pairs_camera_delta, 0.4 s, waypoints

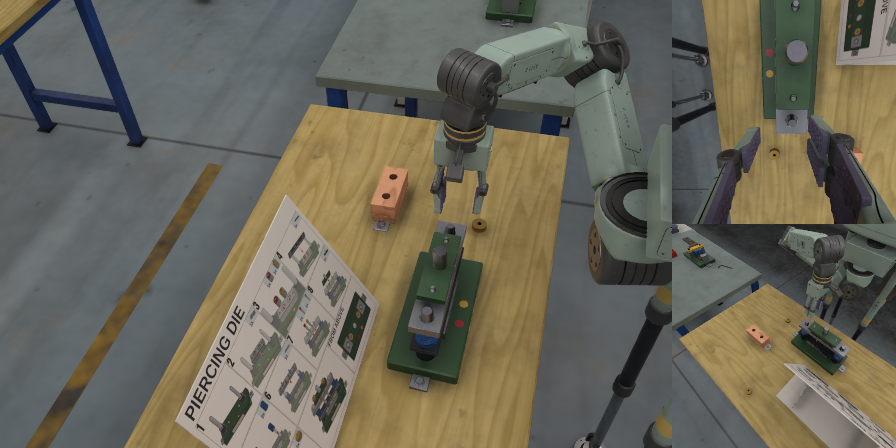R 207 -40 1137, 7 68 73, -95 -17 26, 50. Base. Camera 1048, -8 -68 -73

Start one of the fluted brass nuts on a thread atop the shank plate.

position x=+64 y=-2 z=+154 rotation rx=+0.3 ry=+0.1 rz=-0.2 | base forward=+0 left=+0 turn_left=+0.0
